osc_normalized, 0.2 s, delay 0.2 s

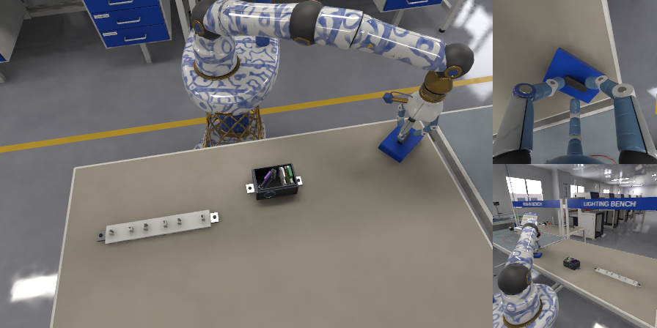R 323 585 929, -1 0 -100, -76 65 1, 38, tips 0 -27 147, 23 14 146, -23 14 146. Base. Camera 898 199 1663, -51 -7 -86, -8 100 -4

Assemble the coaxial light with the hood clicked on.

[0.005, -0.006, -0.066, 0.000, 0.000, 0.000, 0.54, 0.000, 0.028, -0.001, -0.019, -0.010, 0.000, 0.017, -0.006, 0.000, 0.000, 0.000, 0.000]
